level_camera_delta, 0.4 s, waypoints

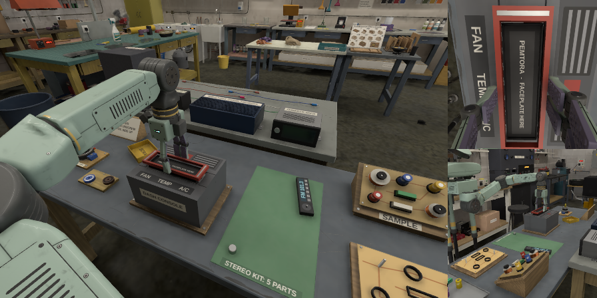R -145 381 484, 0 100 -1, 41 0 91, 60. Base. Camera 544, 0 58 82, 100 0 0

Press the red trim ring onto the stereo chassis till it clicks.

R500512500500500500490 B500500500
